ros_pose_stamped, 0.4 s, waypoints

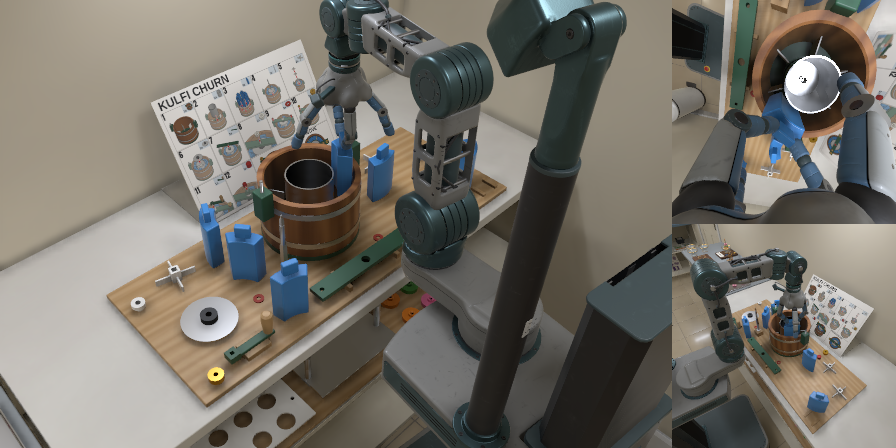R 522 -6 246, 0 0 -100, 92 -40 0, 26, tips 0 -22 156, 97 0 156, 0 23 157, -97 0 156. Base. Camera -372 686 1039, 59 -44 -68, -60 -80 0
pose: {position: {x: 0.5220, y: -0.0061, z: 0.2462}, orientation: {x: 0.836, y: 0.549, z: -0.001, w: 0.000}}
gripper: {position: 0.0258}
thumb: {thumb_x: 0.0000, thumb_y: -0.0220, thumb_z: 0.1564}
index: {index_x: 0.0974, index_y: 0.0000, index_z: 0.1557}
middle: {middle_x: 0.0000, middle_y: 0.0228, middle_z: 0.1571}
ring: {ring_x: -0.0970, ring_y: 0.0000, ring_z: 0.1558}
base: {forward: 0.0000, left: 0.0000, turn_left: 0.000}

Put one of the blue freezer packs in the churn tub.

pose: {position: {x: 0.5212, y: -0.0062, z: 0.1807}, orientation: {x: 0.836, y: 0.549, z: 0.001, w: 0.002}}
gripper: {position: 0.0111}
thumb: {thumb_x: 0.0000, thumb_y: -0.0057, thumb_z: 0.1482}
index: {index_x: 0.0970, index_y: 0.0000, index_z: 0.1559}
middle: {middle_x: 0.0000, middle_y: -0.0042, middle_z: 0.1421}
ring: {ring_x: -0.0971, ring_y: 0.0000, ring_z: 0.1557}
base: {forward: 0.0001, left: 0.0000, turn_left: 0.000}
